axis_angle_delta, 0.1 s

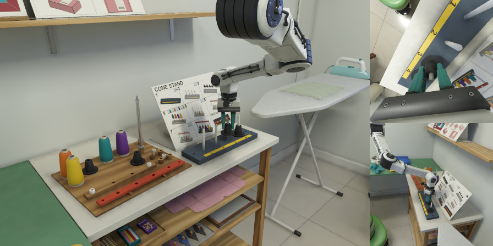R 521 -523 893, 0 0 -100, 93 37 0, 30. Base. Camera 176 641 1396, 40 -84 -38, -91 -42 -2

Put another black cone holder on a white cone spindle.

position: -0.1 0.0 -2.0; rotation: -1.00 0.00 0.01 0.2; gripper: 2.5
base: 0.0 0.0 0.0
